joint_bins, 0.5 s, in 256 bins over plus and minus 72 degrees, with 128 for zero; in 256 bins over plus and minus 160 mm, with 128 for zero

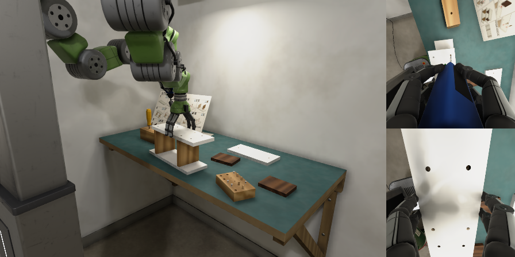R joints -33 45 27 13 32 -103 78, 578 128 161, 0 0 -100, 98 -22 0, 113, tips 19 -67 148, 18 62 148, -18 63 148, -18 -66 147. L joints 6 38 55 18 123 145 -84, 646 253 344, -1 -1 -100, 93 -36 -1, 17, tips 21 15 144, 18 -18 145, -18 -17 145, -18 17 145. Torso joints 784. Base. Camera -273 -617 503, 75 59 -28, 62 -79 0

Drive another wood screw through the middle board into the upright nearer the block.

128 128 128 128 128 128 128 199 128 128 128 128 128 128 128 128 128 128 128 128 128 126 127 130 129 126 129 5 128 128 128 128 128 128 128 128 128 128 128 128 128 128 128 128
